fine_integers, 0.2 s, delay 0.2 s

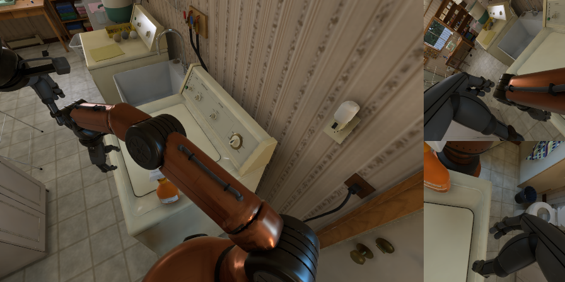R 556 89 189, 36 -35 -86, -65 57 -51, 50, tips 13 9 105, 20 72 106, 6 71 105, -8 33 55. L 488 104 490, 0 0 -100, -100 0 0, 81, tips 13 10 103, 18 -89 104, 3 -89 105, -11 -90 102. Camera 48 -36 762, 55 -30 -78, -48 -88 0
55562,8908,18921,-11715,26053,-7247,4993,1275,902,10490,1979,7171,10555,555,7140,10521,-835,3337,5517,48804,10430,49022,22208,-22210,-4,8060,1260,1026,10333,1776,-8897,10428,336,-8947,10526,-1057,-9014,10208

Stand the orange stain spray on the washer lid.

50141,4143,24786,-15794,25724,-3808,4944,1299,774,10418,1955,7068,10538,555,7067,10490,-835,3416,5524,48787,10412,49033,22215,-22217,-11,8060,1260,1026,10333,1776,-8897,10428,336,-8946,10526,-1057,-9014,10208
